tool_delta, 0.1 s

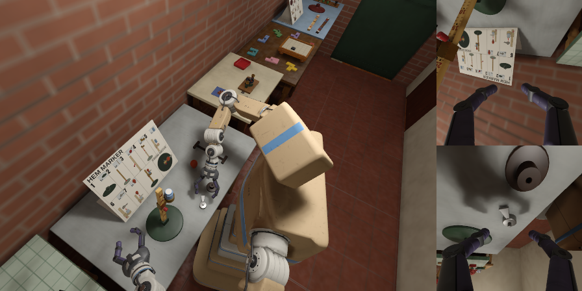R 50 1053 486, -11 82 -57, 97 -2 -22, 70, tips 0 -44 146, 0 43 147. L -230 846 209, -54 45 72, -67 28 -68, 42, tips 0 29 146, 0 -29 146. Base. Camera 1121, 9 79 60, 99 -11 0

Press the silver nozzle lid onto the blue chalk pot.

R501500514500500497501t500499500i500500500 L500500500500500500501t500500500i500500500 B500500500
